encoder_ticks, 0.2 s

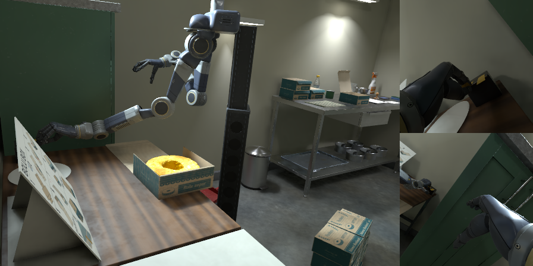R joints -5 9 44 121 65 -97 -53, 424 -197 1121, 43 39 -82, 61 55 58, 96, tips 15 -12 123, 21 105 125, 4 106 126, -13 107 122, -28 103 103. L joints 18 30 -19 33 -118 -39 136, 678 409 895, 64 46 -61, -50 -36 -79, 0, tips 15 -43 123, 20 -54 125, 4 -55 125, -13 -49 122, -27 -50 110. Torso joints 705. Base. Camera -68 1556 1358, 8 -95 -29, -99 -11 8
1992,2153,2544,3428,2787,942,1450,96,15,-12,123,21,105,125,4,106,126,-13,107,122,-28,103,103,2249,2391,1836,2423,707,1602,3596,0,15,-43,123,20,-54,125,4,-55,125,-13,-49,122,-27,-50,110,705,0,0,2048

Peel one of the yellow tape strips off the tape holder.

1992,2154,2544,3428,2787,942,1451,96,15,-12,124,21,106,124,4,106,126,-13,106,122,-28,104,103,2251,2390,1841,2437,714,1613,3582,0,16,-52,120,20,-46,123,5,-50,123,-13,-49,122,-27,-50,110,705,0,0,2048
